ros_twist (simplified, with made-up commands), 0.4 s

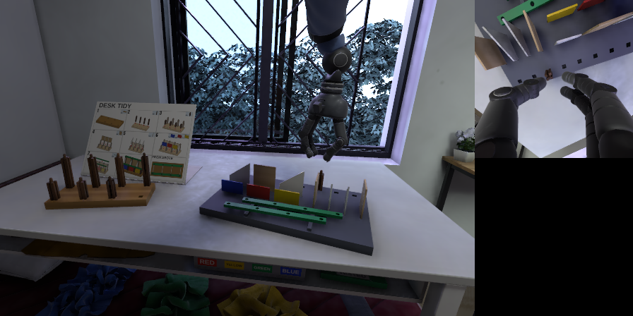R 924 -602 147, -2 6 -100, 41 91 5, 27, tips 0 -26 177, 15 24 178, -15 24 178. Base. Camera 147 -626 367, 89 34 -31, 36 -93 1

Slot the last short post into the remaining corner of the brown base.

twist: {linear: {x: 0.015, y: -0.034, z: -0.062}, angular: {x: 0.01, y: 0.00, z: -0.04}}
gripper: {position: 0.027}
thumb: {thumb_x: 0.000, thumb_y: 0.000, thumb_z: 0.000}
index: {index_x: 0.000, index_y: 0.000, index_z: 0.000}
middle: {middle_x: 0.000, middle_y: 0.000, middle_z: 0.000}
cmd_vel: {linear: {x: 0.000, y: 0.000}, angular: {z: 0.000}}
